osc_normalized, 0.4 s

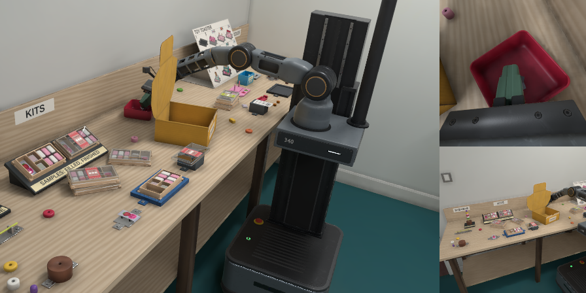R 202 -660 47, 82 -19 -54, -23 -97 1, 0. Base. Camera 1757 235 747, -85 -30 -43, -38 92 11

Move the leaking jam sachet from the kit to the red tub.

[0.004, 0.000, 0.001, 0.000, 0.000, 0.000, 0.28, 0.000, 0.000, 0.000]
